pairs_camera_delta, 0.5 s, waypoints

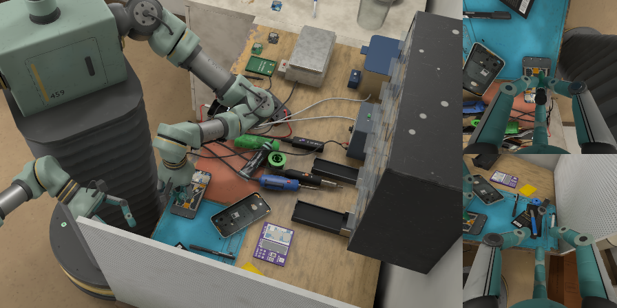R -266 192 1228, 77 61 20, -51 77 -37, 36, tips 0 -26 146, 23 13 147, -22 12 146. L -142 103 1347, -2 57 82, -96 21 -17, 7, tips 0 14 146, 10 -5 147, -8 -3 146. Base. Camera 1259, 1 -58 -82

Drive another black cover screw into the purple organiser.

R: position x=+0 y=+0 z=+0 grip=+1 thumb thumb_x=+0 thumb_y=+1 thumb_z=+0 index index_x=-1 index_y=+0 index_z=-1 middle middle_x=+1 middle_y=+0 middle_z=+0 | L: position x=+0 y=+2 z=+6 rotation rx=+0.3 ry=-13.8 rz=-19.5 grip=+12 thumb thumb_x=+0 thumb_y=-28 thumb_z=-18 index index_x=-24 index_y=+20 index_z=-21 middle middle_x=+21 middle_y=+18 middle_z=-18 | base forward=+0 left=+0 turn_left=+0.0
